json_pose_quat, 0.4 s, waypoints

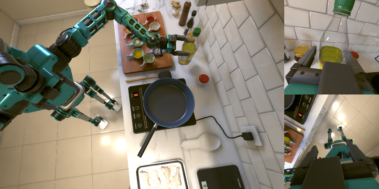R 280 45 366, 0 0 -100, 0 -100 0, 94. L 499 658 150, 82 55 -17, 56 -83 0, 94. Camera 615 127 812, -22 20 -96, 80 60 -6
{"right": {"position": [0.280, 0.045, 0.366], "rotation": [0.001, -1.000, 0.000, -0.001], "gripper": 0.094}, "left": {"position": [0.499, 0.658, 0.150], "rotation": [0.187, -0.732, -0.223, -0.616], "gripper": 0.094}}

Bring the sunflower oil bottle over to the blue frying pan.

{"left": {"position": [0.524, 0.674, 0.146], "rotation": [0.187, -0.733, -0.224, -0.615]}}
